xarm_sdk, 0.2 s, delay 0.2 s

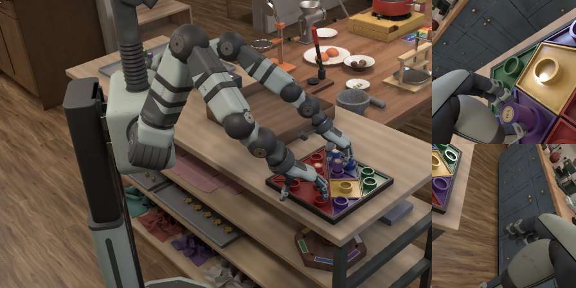R 433 -359 204, 0 0 -100, 100 0 0, 81, tips 13 -10 103, 18 89 104, 3 90 105, -11 90 102. L 623 -50 66, -1 -1 -100, -89 45 0, 23, tips 13 -19 105, 21 -54 106, 5 -56 105, -9 -36 46. Base. Camera 169 -1402 1039, 5 85 -53, 99 -12 -9
right.set_servo_cartesian([432.9, -358.8, 204.0, -179.9, -0.1, 90.0])
right.set_gripper_position(850)
right.move_thumb(12.5, -10.3, 103.3)
right.move_index(17.8, 89.0, 104.3)
right.move_middle(3.3, 89.6, 105.3)
right.move_ring(-10.6, 89.9, 102.2)
left.set_servo_cartesian([623.3, -49.9, 66.1, 179.9, -0.5, -116.6])
left.set_gripper_position(245)
left.move_thumb(12.7, -19.2, 104.7)
left.move_index(20.6, -54.5, 105.8)
left.move_middle(5.5, -55.5, 105.2)
left.move_ring(-9.1, -36.0, 46.5)
base.move(0.0, 0.0, 0.0)

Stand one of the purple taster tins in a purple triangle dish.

right.set_servo_cartesian([432.9, -358.7, 204.0, -179.9, 0.0, 90.0])
left.set_servo_cartesian([623.5, -49.6, 56.8, 179.2, -1.1, -116.6])
left.set_gripper_position(92)
left.move_thumb(13.7, -35.1, 100.7)
left.move_index(18.9, -44.7, 103.0)
left.move_middle(5.2, -49.0, 103.0)
left.move_ring(-9.1, -36.0, 46.4)
base.move(0.0, 0.1, 0.0)
